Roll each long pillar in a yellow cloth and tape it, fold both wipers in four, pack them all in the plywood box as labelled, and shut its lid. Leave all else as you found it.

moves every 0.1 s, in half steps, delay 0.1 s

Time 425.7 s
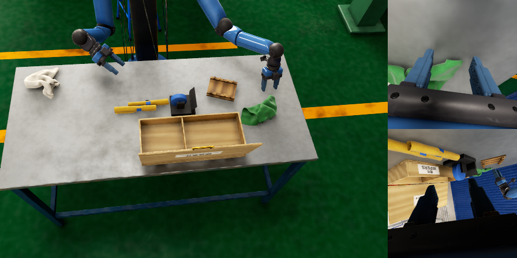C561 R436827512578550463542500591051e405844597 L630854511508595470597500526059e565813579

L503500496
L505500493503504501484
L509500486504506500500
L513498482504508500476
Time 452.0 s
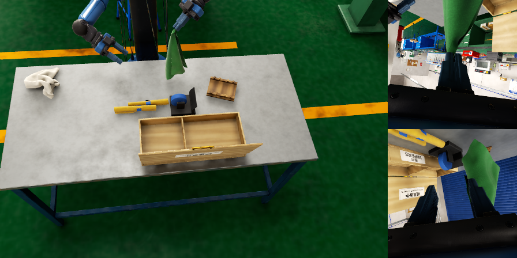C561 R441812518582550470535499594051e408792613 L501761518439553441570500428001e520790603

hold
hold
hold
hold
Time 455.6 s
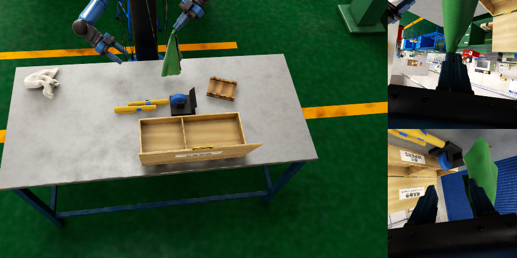C561 R441812518582550470535499594051e408792613 L501761518439553441570500428001e520790603

hold
hold
hold
hold
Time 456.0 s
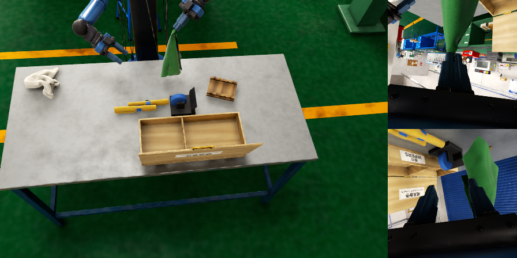C561 R441812518582550470535499594051e408792613 L501761518439553441570500428001e520790603

hold
hold
hold
hold
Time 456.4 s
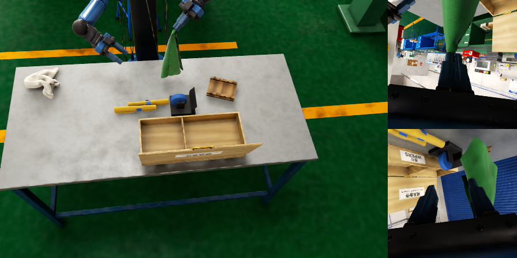C561 R441812518582550470535499594051e408792613 L501761518439553441570500428001e520790603

hold
hold
R508502493500494500500
R519506485499488498497
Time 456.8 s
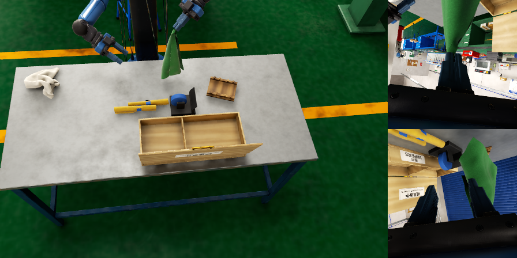C561 R442812517582550472533500594051e408792612 L501761519439553441570500428001e520790603

R532508476500480496500
R538510470500474496500
R541512466500472496500
R541512466500474496500
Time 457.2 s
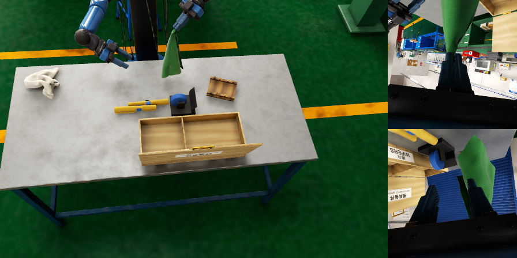C561 R450815511587547487515499599048e406793598 L501761518439553441570500428001e520790603

R541512466500474496500
R540510469500474496500
R540510469500474496500
R539512467498472496496
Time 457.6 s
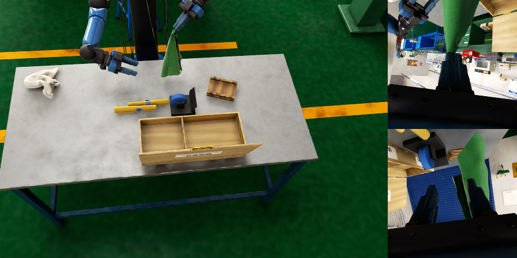C561 R459818504590543505495499600048e406790581 L501761519439553441570500428001e520790603

R539512467498472496500 L500500500
R537510468500474496500
R530508475501480497500
R520506482500486500500
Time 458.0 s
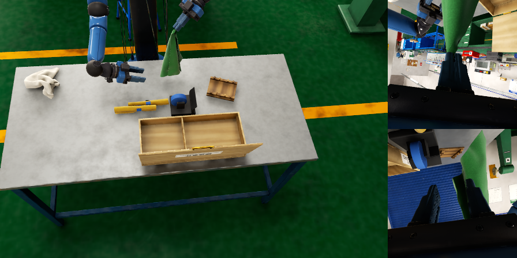C561 R467820497589540522476499597044e409783563 L501762518439553441570500428001e520790603

R510502493
R504498498500498500500
hold
hold
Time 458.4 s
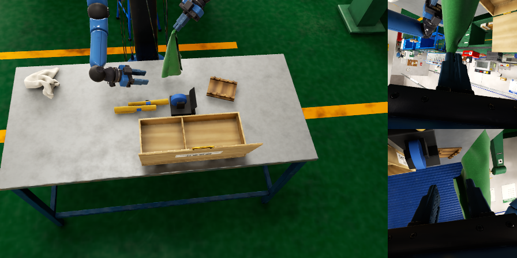C561 R468820496588540525472499596044e410781559 L501761519439553441570500428001e520790603

hold
hold
hold
hold
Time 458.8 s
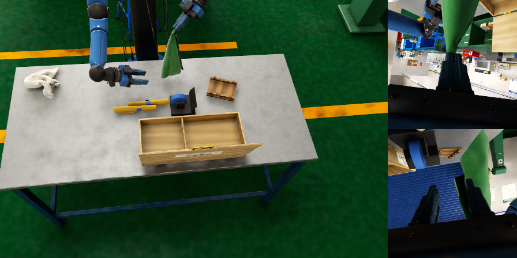C561 R468820496588540525473499596044e410781559 L501762518439553441570500428001e520790603

hold
hold
hold
hold
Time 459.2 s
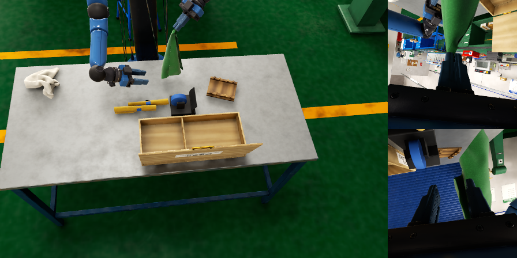C561 R468820496588540525473499596044e410781559 L501761519439553441570500428001e520790603

hold
hold
hold
hold
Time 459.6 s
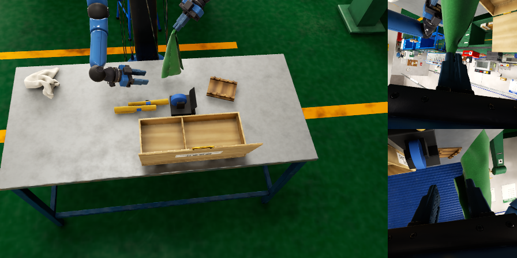C561 R468820496588540525473499596044e410781559 L501762518439553441570500428001e520790603

hold
hold
hold
hold
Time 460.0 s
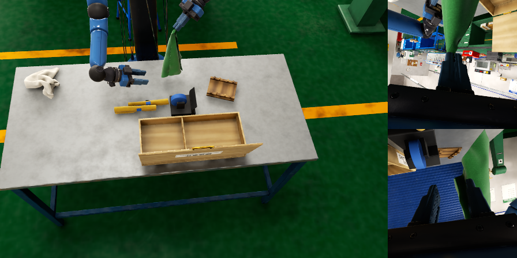C561 R468820496588540525473499596044e410781559 L501761518439553441570500428001e520790603

hold
hold
hold
hold
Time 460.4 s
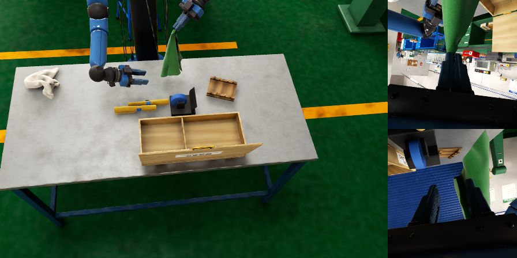C561 R468820496588540525473499596044e410781559 L501761518439553441570500428001e520790603

hold
hold
hold
hold
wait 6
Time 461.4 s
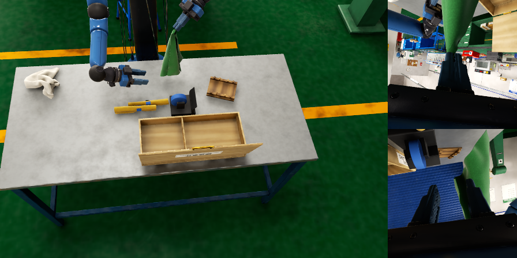C561 R468820496588540525473499596044e410781559 L501761518439553441570500428001e520790603

hold
hold
hold
hold
hold
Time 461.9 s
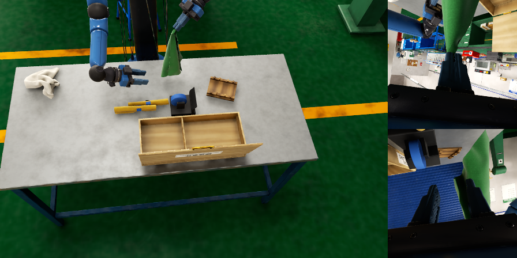C561 R468820496588540525473499596044e410781559 L501761518439553441570500428001e520790603

hold
hold
hold
hold
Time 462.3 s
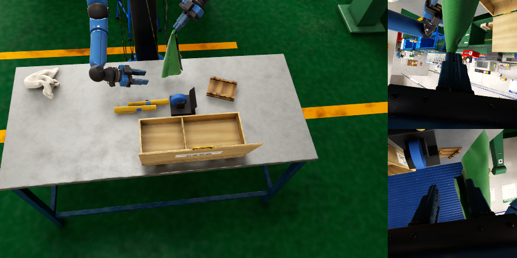C561 R468820496588540525473499596044e410781559 L501761518439553441570500428001e520790603

R509500504497502495497
R521500509495502491500
R533500514493504488500
R541498517490504482491
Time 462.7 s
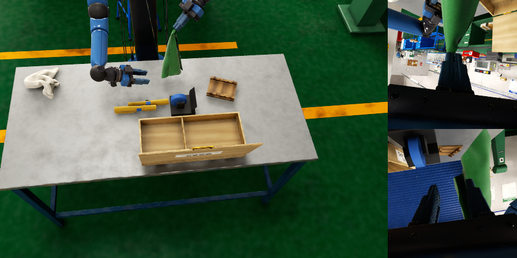C561 R471820497590537523474503596041e411782562 L501762518439553441570500428001e520790603

R544498519491506480500
R544498519492506481495
R544496519491506480500
R542498518491506480497
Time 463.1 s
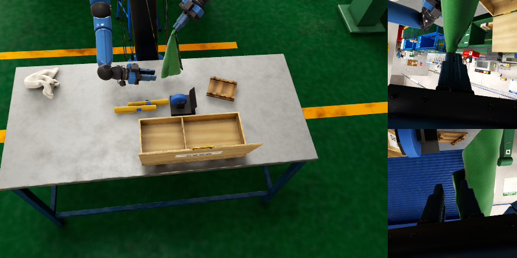C561 R481820501595525518479513597027e413785568 L501761519439553441570500428001e520790603

R533500514492504486500
R524498510494502489500
R512498505
hold
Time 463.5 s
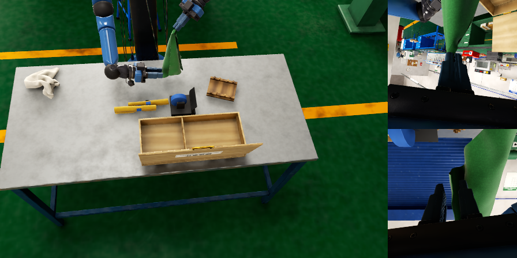C561 R488820504598516514483520596024e414786570 L501761518439553441570500428001e520790603

R500500500
hold
hold
hold
R505500502
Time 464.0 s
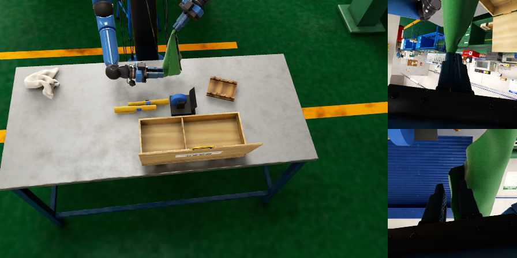C561 R488820504598516514483520596024e414786570 L501761518439553441570500428001e520790603

R514502504
R523504505
R528506505
R530506504
